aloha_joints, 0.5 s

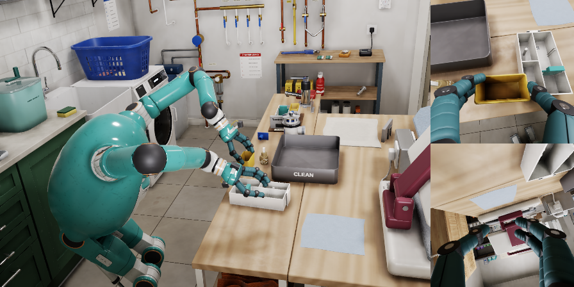R joints 145 83 -121 132 -149 73 -144, 602 -274 145, 87 -20 -45, 33 91 24, 43, tips 0 -31 145, 12 30 147, -12 29 146. L joints 139 60 -95 118 -109 62 -19, 559 28 127, 57 -22 -79, -42 -90 -6, 78, tips 0 52 146, 12 -36 147, -12 -52 147. Torso joints 347. Base. Camera 526 -1556 899, -5 91 -41, 100 2 -8
[2.417, 1.043, -1.662, 2.061, -1.906, 1.080, -0.330, 0.62, 0.000, 0.052, 0.146, 0.012, -0.036, 0.147, -0.012, -0.052, 0.147, 2.530, 1.456, -2.108, 2.308, -2.606, 1.267, -2.514, 0.34, 0.000, -0.031, 0.145, 0.012, 0.030, 0.147, -0.012, 0.029, 0.146, 0.347, 0.000, 0.000, 0.000]

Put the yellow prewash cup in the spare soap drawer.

[2.342, 1.111, -1.589, 1.898, -1.481, 0.799, -1.293, 0.50, 0.000, 0.040, 0.146, 0.012, -0.036, 0.147, -0.012, -0.037, 0.147, 2.528, 1.454, -2.109, 2.308, -2.607, 1.267, -2.512, 0.34, 0.000, -0.031, 0.145, 0.012, 0.030, 0.146, -0.012, 0.029, 0.146, 0.347, 0.000, 0.000, 0.000]
